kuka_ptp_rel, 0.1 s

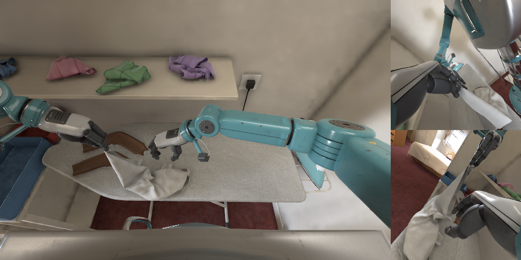R joints 57 16 -86 89 77 -39 -17, 358 101 1048, -9 18 -98, 13 98 17, 37, tips 15 21 125, 21 73 126, 4 73 125. L joints 39 77 -51 111 129 -62 -78, 327 254 1171, -1 -29 -96, 3 96 -29, 0, tips 15 -54 122, 21 -61 125, 5 -39 121. Torso joints 529. Base. Head 0 54. Camera 91 0 1576, 58 0 -81, 0 -100 0

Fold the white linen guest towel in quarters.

R: PTP_REL {A1 -1.59, A2 -0.97, A3 2.67, A4 -1.13, A5 -4.25, A6 -3.58, A7 0.61}
R: GRIP(36.8)
L: PTP_REL {A1 -0.11, A2 -0.10, A3 -0.07, A4 -0.14, A5 -0.05, A6 0.05, A7 -0.16}
SET_torso({t1 1.2})
